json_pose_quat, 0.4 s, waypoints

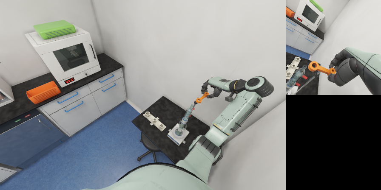R 725 -140 530, 20 12 -97, 68 70 23, 17, tips 20 36 148, 31 72 150, 8 72 149, -13 51 67. Base. Camera 104 31 1044, 64 27 -72, 39 -92 0
{"arm": {"position": [0.725, -0.140, 0.530], "rotation": [0.073, 0.375, 0.919, 0.093], "gripper": 0.017, "thumb": [0.020, 0.036, 0.148], "index": [0.031, 0.072, 0.150], "middle": [0.008, 0.072, 0.149], "ring": [-0.013, 0.051, 0.067]}, "base": [0.000, 0.000, 0.000]}

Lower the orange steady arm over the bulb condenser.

{"arm": {"position": [0.719, -0.110, 0.523], "rotation": [0.064, 0.325, 0.938, 0.099], "gripper": 0.002, "thumb": [0.021, 0.052, 0.144], "index": [0.030, 0.064, 0.147], "middle": [0.008, 0.066, 0.147]}}
